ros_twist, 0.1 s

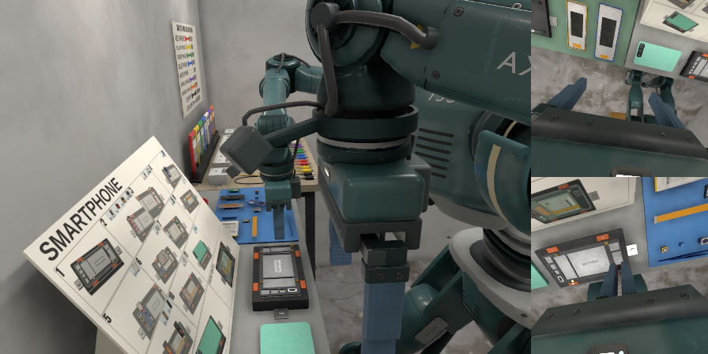R 350 -93 884, -1 -1 -100, 0 -100 1, 8. L 300 315 1051, 0 0 -100, 0 -100 0, 110. Base. Camera 368 562 1248, 1 -94 -35, -100 1 -5

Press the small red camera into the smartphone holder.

right_twist: {linear: {x: 0.004, y: 0.226, z: -0.001}, angular: {x: 0.00, y: 0.00, z: 0.00}}
right_gripper: {position: 0.000}
left_twist: {linear: {x: 0.000, y: 0.000, z: 0.000}, angular: {x: 0.00, y: 0.00, z: 0.00}}
left_gripper: {position: 0.110}
cmd_vel: {linear: {x: 0.000, y: 0.000}, angular: {z: 0.00}}
